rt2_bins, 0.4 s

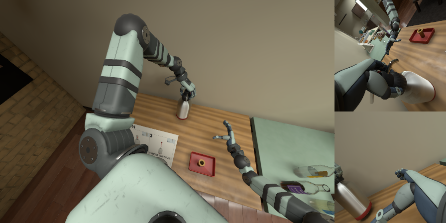R 514 -15 148, 3 99 -16, 100 -3 1, 81, tips 13 -30 90, 18 108 91, 3 109 92, -10 109 89. L 521 238 253, -1 1 -100, -20 98 1, 43, tips 12 -9 104, 18 -64 105, 4 -67 105, -10 -62 102. Base. Head 40 58. Camera 110 45 774, 41 34 -85, 64 -77 0

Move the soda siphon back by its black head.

0 128 128 128 128 128 128 0 128 128 128 128 128 128 128 128 128 128 128 128 132 185 128 128 127 142 166 129 129 128 128 128 128 128 128 128 128 128 128 128 128 128 128 128
